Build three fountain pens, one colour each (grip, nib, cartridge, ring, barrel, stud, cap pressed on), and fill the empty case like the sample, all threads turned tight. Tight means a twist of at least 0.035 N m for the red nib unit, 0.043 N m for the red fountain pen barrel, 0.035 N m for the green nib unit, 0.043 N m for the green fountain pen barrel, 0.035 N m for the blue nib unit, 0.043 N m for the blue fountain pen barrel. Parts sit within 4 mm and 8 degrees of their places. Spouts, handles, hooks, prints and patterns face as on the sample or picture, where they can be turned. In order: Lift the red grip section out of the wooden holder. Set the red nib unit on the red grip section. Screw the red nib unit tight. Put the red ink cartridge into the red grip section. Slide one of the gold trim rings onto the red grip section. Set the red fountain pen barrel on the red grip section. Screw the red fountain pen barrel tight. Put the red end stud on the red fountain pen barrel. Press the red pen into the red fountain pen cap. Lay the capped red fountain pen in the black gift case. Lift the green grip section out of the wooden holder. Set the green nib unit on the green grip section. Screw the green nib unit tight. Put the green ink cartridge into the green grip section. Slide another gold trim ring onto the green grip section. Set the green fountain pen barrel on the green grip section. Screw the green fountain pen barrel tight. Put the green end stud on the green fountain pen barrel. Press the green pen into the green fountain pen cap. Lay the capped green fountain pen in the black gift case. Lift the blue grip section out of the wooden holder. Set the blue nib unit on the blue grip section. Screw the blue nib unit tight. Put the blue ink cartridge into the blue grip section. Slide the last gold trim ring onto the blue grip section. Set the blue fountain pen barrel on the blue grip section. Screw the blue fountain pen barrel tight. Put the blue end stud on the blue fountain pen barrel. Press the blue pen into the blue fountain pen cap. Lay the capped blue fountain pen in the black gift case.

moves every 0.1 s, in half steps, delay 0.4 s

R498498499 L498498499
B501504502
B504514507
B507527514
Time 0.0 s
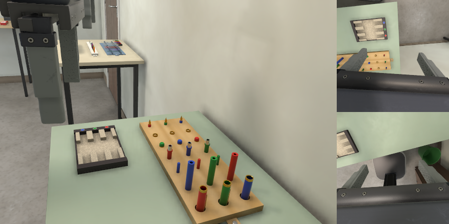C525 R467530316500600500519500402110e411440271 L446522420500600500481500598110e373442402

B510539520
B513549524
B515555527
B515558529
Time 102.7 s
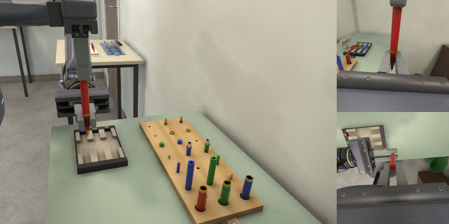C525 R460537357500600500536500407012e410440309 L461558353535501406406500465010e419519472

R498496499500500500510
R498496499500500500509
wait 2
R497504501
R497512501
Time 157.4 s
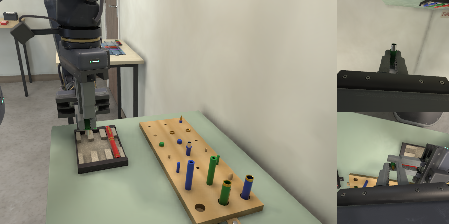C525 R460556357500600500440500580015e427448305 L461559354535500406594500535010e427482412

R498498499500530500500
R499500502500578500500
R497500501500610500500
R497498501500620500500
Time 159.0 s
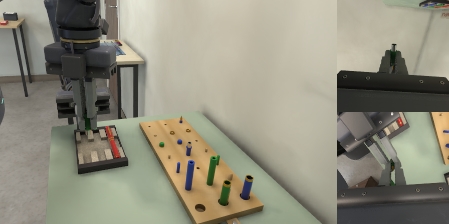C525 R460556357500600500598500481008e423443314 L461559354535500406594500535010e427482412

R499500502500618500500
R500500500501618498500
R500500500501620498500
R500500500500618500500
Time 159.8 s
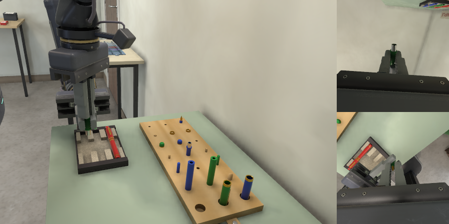C525 R459556357500600500461500408008e419441321 L461559354535500406594500535010e427482412

R498500499498618499500
R498500499501618498500
R498500499500586500500
R498500499498538499500
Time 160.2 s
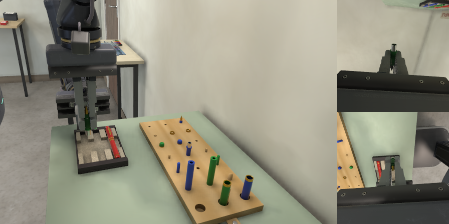C525 R460556357499600500404499472008e417440325 L461559354535500406594500535010e427482412

hold
R498500499500500500500
hold
R500500500500498500507
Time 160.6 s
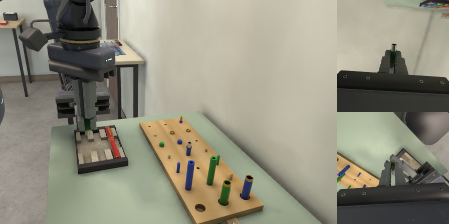C525 R460556357500600500409500542008e415439330 L461559353535500406594500535010e427482412

hold
hold
hold
hold
R496498500500468500500
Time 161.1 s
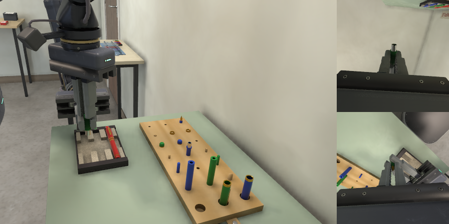C525 R460556357500600500410500544008e414439331 L461559354535500406594500535010e427482412

R496498500500420500500
R497498501500392500500
R497498501500384500500
R497498501500384500500
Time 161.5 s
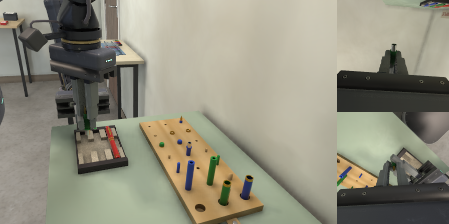C525 R460556357500600500410500543015e415439331 L460559354535500406594500535010e427482412

R497498501501382498500
R497498501501382498500
R497500501500384500500
R497500501500382500500
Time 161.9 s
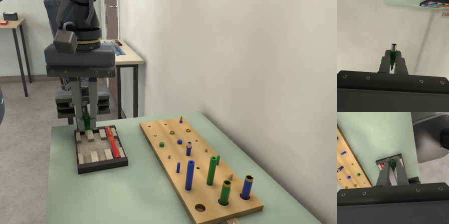C525 R460556357500600500404500473015e417439326 L461559354535500406594500535010e427482412

R498498499500384500500
R497498501500384500500
R499498502500382500500
R497498501498384499500
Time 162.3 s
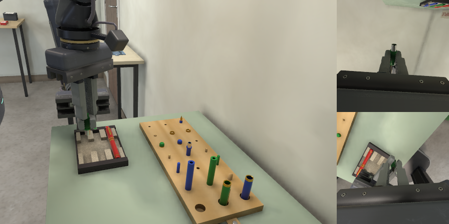C525 R460556357500600500462500408015e419441321 L460559354535500406594500535010e427482412

R497498501501384498500
R497498501500382500500
R498500499500382500500
R497500501500382500500
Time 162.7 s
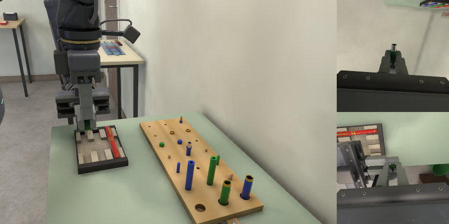C525 R460556357500600500547501412015e421442317 L461559354535500406594500535010e427482412

R497498501500384500500
R497498501501382498500
R497498501501382498500
R497498501500384500500
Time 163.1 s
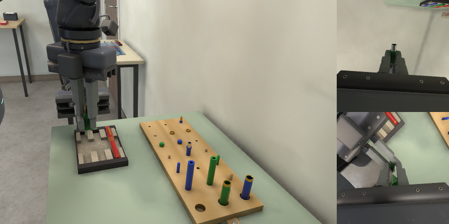C525 R460556357500600500598500481015e423443314 L461559354535500406594500535010e427482412

R497500501500384500500
R498500499500384500500
R498498499500380500500
R497498501501382498500
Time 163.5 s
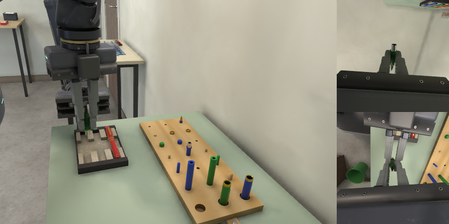C525 R460556357500600500576500565015e424445311 L461559354535500406594500535010e427482412

R497500501501384498500
R497500501500414500500
R497498501500460500500
hold
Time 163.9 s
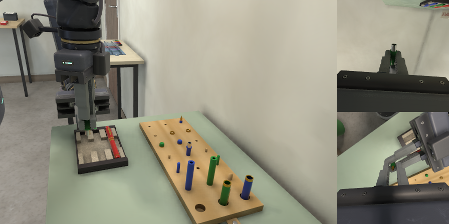C525 R460556357500600500497500600015e426446308 L461559354535500406594500535010e427482412

hold
hold
hold
hold
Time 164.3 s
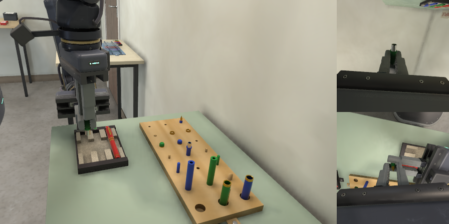C525 R460556357500600500440500580015e428448305 L461559354535500406594500535010e427482412

R498498504
hold
hold
R497498501500500500494
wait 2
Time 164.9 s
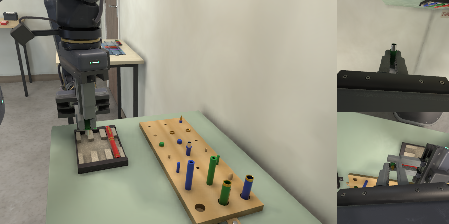C525 R460556357500600500440500580015e428448305 L461559354535500406594500535010e427482412

hold
R497500501498500499496
hold
R497498501500500500497
R497498501500532500500
R497500501500580500500
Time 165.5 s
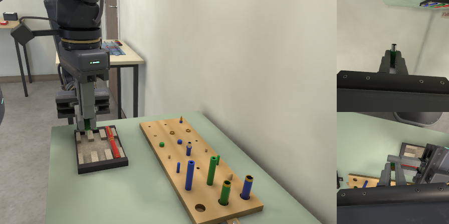C525 R460556357500600500440500580008e428448305 L461559354535500406594500535010e427482412

R497500501500610500500
R497498501500616500500
R497498501500616500500
R496500503500616500500
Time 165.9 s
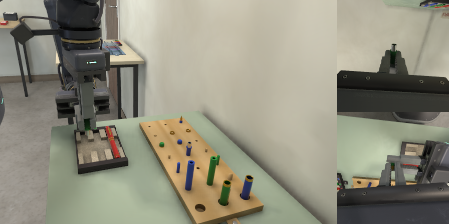C525 R460556357500600500456500590008e428448306 L460559354535500406594500535010e427482412

R496500503500616500500
R496498503500618500500
R496498503500618500500
R496500503501620498500
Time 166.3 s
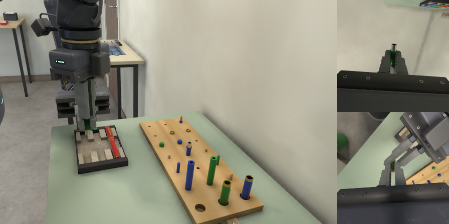C525 R460556357500600500540500592008e426446309 L461559354535500406594500535010e427482412

R498500504501620498500
R499498502502616501500
R499498502502618501500
R499498502500616500500
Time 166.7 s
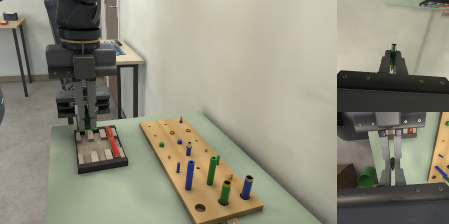C525 R460556357500600500597500526008e424444312 L461559354535500406594500535010e427482412

R498500504500616500500
R501500503500618500500
R499500502500620500500
R499500502501616498500
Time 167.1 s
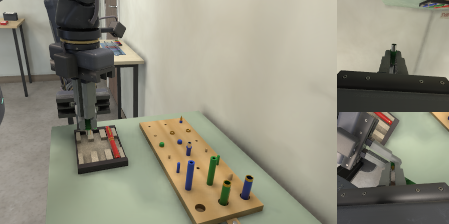C525 R459556357500600500581500441008e422443315 L461559354535500407593500535010e427482412

R499500502501618498500
R500500500500616500500
R500500500500616500500
R500500500500618500500
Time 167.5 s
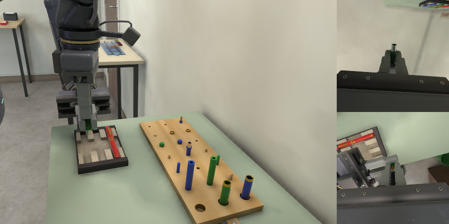C525 R459556357500600500505500400008e420441319 L461559354536500407593500536010e427482412

R500500500500616500500
R500500500500618500500
R499500502498618499500e491496523
R499500502498618499500
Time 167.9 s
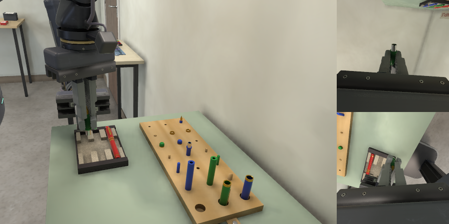C525 R459556357500600500425500433008e418440323 L461559354535500406594500535010e427482412

R499500502500586500500
R498498499501540498500
hold
R498500499
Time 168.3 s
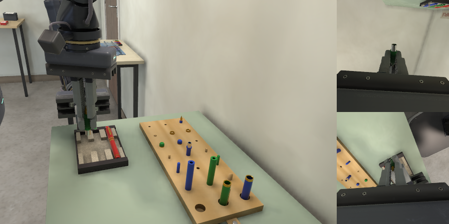C525 R459556357500600500401500516008e416439328 L461559354535500406594500535010e427482412

R499500502500500500511
hold
hold
hold
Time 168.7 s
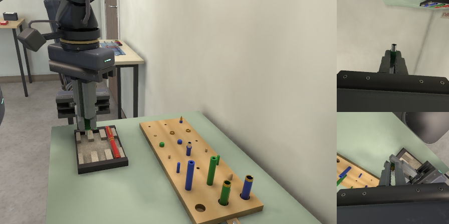C525 R459556357500600500410500543008e415439330 L461559354535500406594500535010e427482412

hold
hold
hold
R498492499
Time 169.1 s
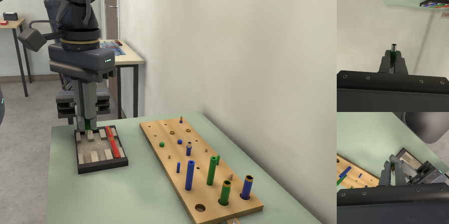C525 R460556357500600500410500543016e415439330 L461559354535500406594500535010e427482412

R498482499
R497464501500498500500
R497448501500494500500
R510448503500480500500
R530462508498462499500
R557480516498440499500 L499498502497500505500
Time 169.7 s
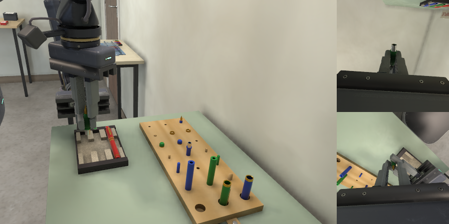C525 R460555357500600501410500543019e414439329 L461559354535500406594500535010e427482412

R581496521500422500500 L499498502495500515500
R593514523500414500500 L497500501487500536500
R596530522500412500500 L497500501478500556500
R595540523500412500500 L497498501471500575500
